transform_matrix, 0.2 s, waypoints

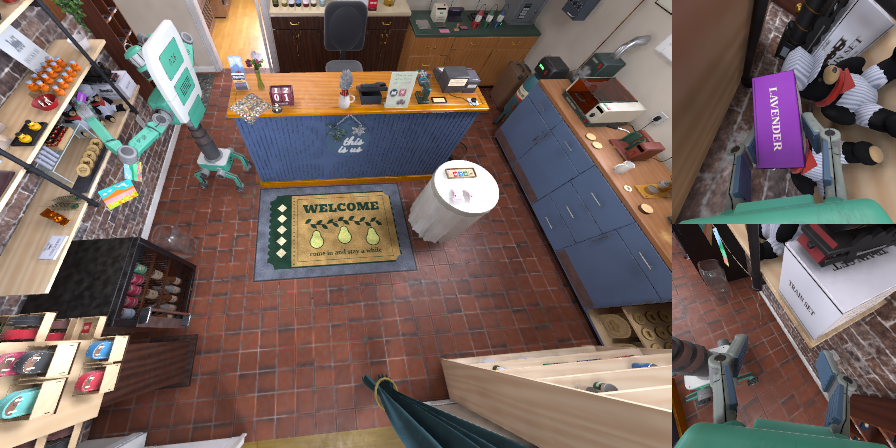R 355 -230 704, 37 64 -67, 87 -50 -1, 81. L 459 322 792, 72 -68 -13, -49 -37 -79, 43. Base. Camera -1424 1631 1932, 1 -43 -90, -100 -9 3
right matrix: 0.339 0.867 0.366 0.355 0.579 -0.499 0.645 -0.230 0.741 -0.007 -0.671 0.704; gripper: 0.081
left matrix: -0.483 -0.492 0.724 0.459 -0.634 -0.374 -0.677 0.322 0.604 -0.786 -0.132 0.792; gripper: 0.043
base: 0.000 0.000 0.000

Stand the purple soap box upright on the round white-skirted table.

right matrix: 0.339 0.867 0.366 0.355 0.579 -0.499 0.645 -0.231 0.741 -0.006 -0.671 0.704
left matrix: -0.375 -0.616 0.693 0.443 -0.625 -0.384 -0.679 0.320 0.684 -0.688 -0.241 0.772; gripper: 0.037
